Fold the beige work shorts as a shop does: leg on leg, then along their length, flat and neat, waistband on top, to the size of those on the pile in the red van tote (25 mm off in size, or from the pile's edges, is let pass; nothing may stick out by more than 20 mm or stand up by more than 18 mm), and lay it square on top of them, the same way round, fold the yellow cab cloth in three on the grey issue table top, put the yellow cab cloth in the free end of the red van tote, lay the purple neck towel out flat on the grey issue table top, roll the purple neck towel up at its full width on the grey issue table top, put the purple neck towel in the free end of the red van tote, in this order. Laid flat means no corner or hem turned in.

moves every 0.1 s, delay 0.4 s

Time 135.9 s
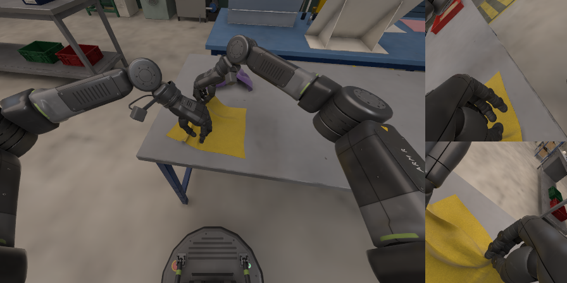C556 R495600363496600501402496517000t512551620i524550624m505558627r488549622l472551610e573559305 L490598322503600499402503517014t510468620i526437628m503441626r487440622l473440609e398556291 E500546

R498505499 L496499501t502501502i499499498m500498500r500498500l500498500
R498506499i494488494 L496499501t501503501i499496499m500496500r500496500l500496500
R498505500i497486493 L497500501i499497499m500496500r500496500l500496500
R498505500 L497500501t501505500i499495499m500495500r500495500l500495500
R497505499t509521488 L497500501t501502500i500497499
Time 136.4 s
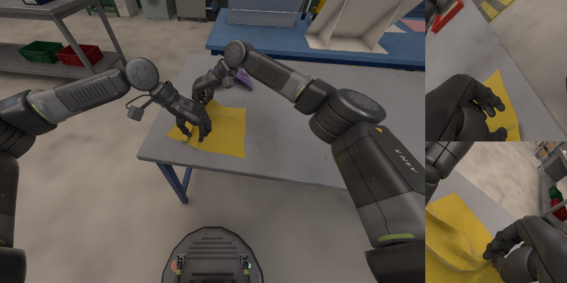C556 R494603363496600501402496517000t512551620i524549624m505558627r488549622l472551610e572561305 L488599323503600499402503517026t513474623i522433627m504434626r487433622l473432609e397556290 E500546

R497505499 L497499500t501505501i500495499m500495499r500495500l500495500
R497505499m500484492 L496499500t501503501i500497500m500497500r500497500
R498505500 L496499500t501505501i500495500m500495500r500495500l500495500
R498506499 L497500501
R499505499 L497500501t500505500i500495500m500495500r500495500l500495500
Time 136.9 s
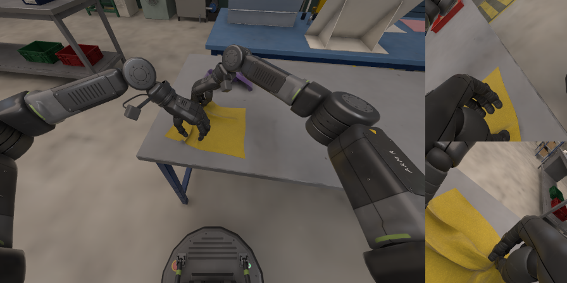C556 R492606363496600501402496517000t507552619i517550624m504561628r488549622l472551610e570562305 L486599324503600499401503517035t514478623i521428626m504428626r487428622l473426609e396557290 E500546

R498505499 L497499501t500502500i500498500m500498500r500498500l500498500
R498505500 L497499500501500501500t500506500i500495500m500495500r500495500l500495500
R498505500 L497499500t500503500i500498500m500498500r500498500l500498500
R499504500 L497500500t500505500i500495500m500495500r500495500l500496500
R499502499
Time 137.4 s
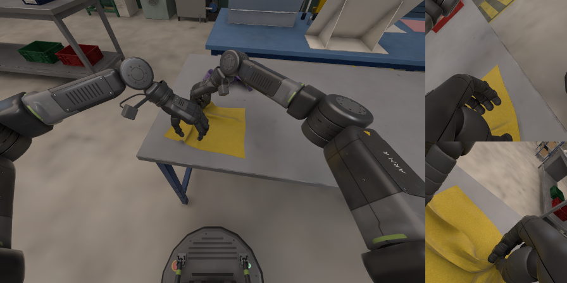C556 R491609363496600500402496517000t506551619i517548623m503561627r488548622l472551610e569564305 L484599325503600499402503517048t515485625i521421626m504421626r487421622l472419610e396557289 E500546

L500499500
hold
hold
hold
hold
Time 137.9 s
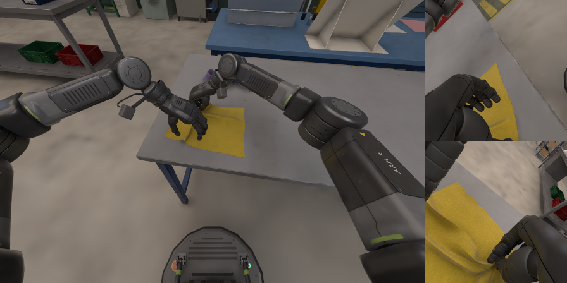C556 R490611364496600501402496517000t506551619i518547623m503561627r488548622l472551610e568565305 L483600325503600500401503517059t515490625i522416626m504416626r487415622l472413610e395557289 E500546

hold
R502499499
hold
L502499499
hold
L501499499
hold
L500500501
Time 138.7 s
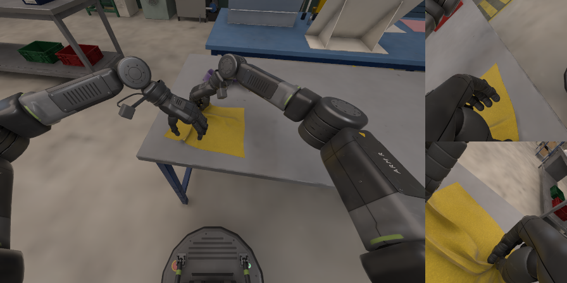C556 R490611364496600501402496517000t506551619i518547623m503561627r488548622l472551610e568565305 L483599325503600500401503517060t515490625i522416626m504416626r487415622l472413610e395557289 E500546

L500503505
L499506511500502500500
L499511518500503500500
L498514521500504500500
L498515519500503500500
L499513513500503500500e510504506
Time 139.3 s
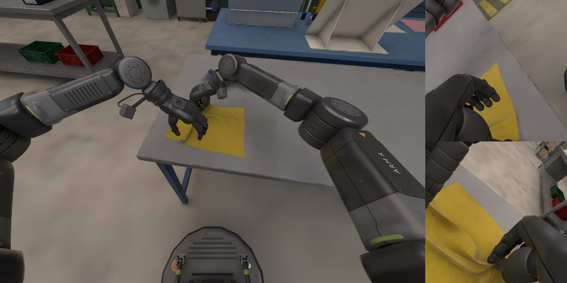C556 R490611364496600501402496517000t506551619i518547623m503561627r488548622l472551610e568565305 L483600327503600500402503517060t515490625i522416626m504416626r487415622l472413610e396558289 E500546

R501498498 L500512507
L500512502501502500500
L500512499
L500511499
L501510499
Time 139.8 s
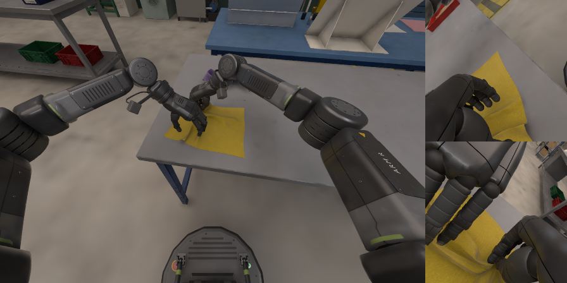C556 R490612364496600501402496517000t506551619i518547623m503561627r488548622l472551610e568565304 L482607335503600499403503523060t515490625i522416626m504416626r487415622l472413610e401561292 E500546

L501509499
L501507499
L500505499
L500505499
L500505499499500500500
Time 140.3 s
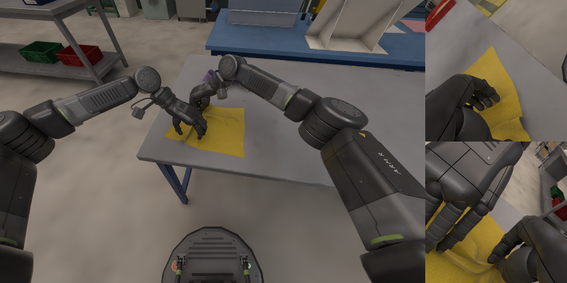C555 R490612364496600501402496517000t506551619i518547623m503561627r488548622l472551610e568565305 L482613336503600500403503524060t515490625i522416626m504416626r487415622l472413610e401564292 E500546

hold
hold
Lt500498500r500503500l500502500
Lt500490500i499504500m501503500r500506500l500506500
Lt501483498i499508499m501505499
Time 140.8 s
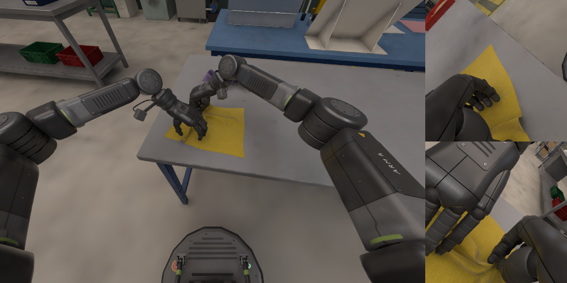C555 R490612364496600501402496517000t506551619i518547623m503561627r488548622l472551610e568565305 L482614336502600500403502523061t515491624i522416626m504416626r487415622l472413610e402564293 E500546

Lt501478497i499510499m500506499
Lt502477496i500511499m500508499r500504500l500503500
Lt501488498m500507499r500506500l500506500
Lt500497500i500505500m500504500
Lt499506502i500500501m500500501r500502500l500501500
